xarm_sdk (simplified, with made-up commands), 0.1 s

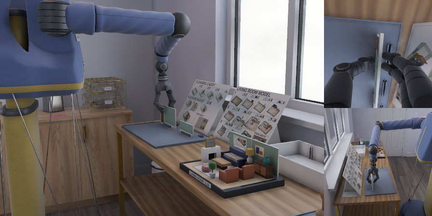R 645 277 104, 5 1 -100, 97 22 6, 16, tips 0 -20 177, 15 18 178, -15 18 178. Base. Camera 196 -1858 508, 19 96 -18, 98 -20 -2
arm.set_servo_cartesian([645.4, 277.3, 104.0, 176.8, -0.1, 102.8])
arm.set_gripper_position(87)
arm.move_thumb(0.0, -19.7, 176.8)
arm.move_index(15.2, 18.3, 178.4)
arm.move_middle(-15.2, 18.3, 178.3)
base.move(0.0, 0.0, 0.0)

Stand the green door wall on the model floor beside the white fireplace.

arm.set_servo_cartesian([645.5, 277.4, 104.3, 176.7, -0.1, 102.8])
arm.set_gripper_position(37)
arm.move_thumb(0.0, -14.8, 176.8)
arm.move_index(15.2, 12.8, 178.4)
arm.move_middle(-15.2, 13.3, 178.3)
base.move(0.0, 0.1, 0.0)
